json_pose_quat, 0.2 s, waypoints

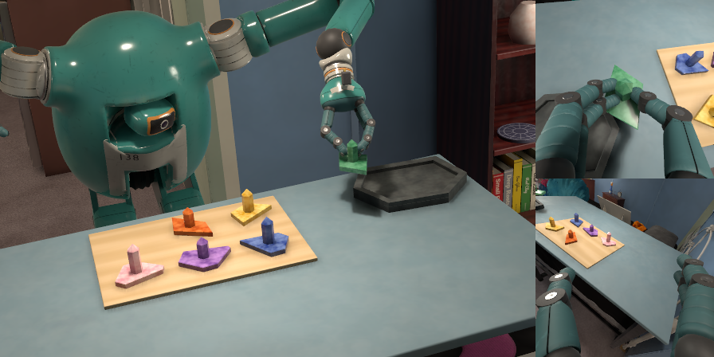R 347 -364 226, 84 44 -31, 53 -79 31, 126, tips 0 -75 146, 12 74 147, -12 74 147. L 576 343 132, 72 -17 -67, -23 -97 -1, 13, tips 0 15 145, 12 -17 147, -12 -13 146. Base. Camera 2001 -224 799, -87 24 -43, 30 95 -9
{"right": {"position": [0.347, -0.364, 0.226], "rotation": [0.045, -0.744, -0.318, -0.587], "gripper": 0.126, "thumb": [0.000, -0.075, 0.146], "index": [0.012, 0.074, 0.147], "middle": [-0.012, 0.074, 0.147]}, "left": {"position": [0.576, 0.343, 0.132], "rotation": [0.045, 0.908, -0.109, 0.403], "gripper": 0.013, "thumb": [0.000, 0.015, 0.145], "index": [0.012, -0.017, 0.147], "middle": [-0.012, -0.013, 0.146]}, "base": [0.000, 0.000, 0.000]}

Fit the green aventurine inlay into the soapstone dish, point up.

{"left": {"position": [0.578, 0.367, 0.131], "rotation": [-0.005, 0.914, 0.003, 0.405], "gripper": 0.000, "thumb": [0.000, 0.007, 0.142], "index": [0.012, -0.008, 0.144], "middle": [-0.012, -0.007, 0.144]}}
